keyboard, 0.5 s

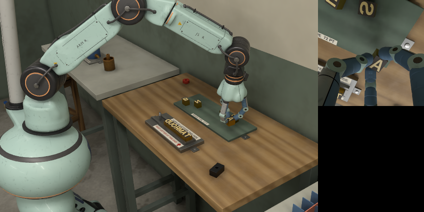R 186 687 1151, -7 98 16, 40 17 -90, 15, tips 0 -5 145, 19 10 146, -18 10 146. Base. Camera 756, -4 48 88, 100 8 0

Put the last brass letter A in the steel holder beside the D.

> a77 r11 w28 k1 q3 x15
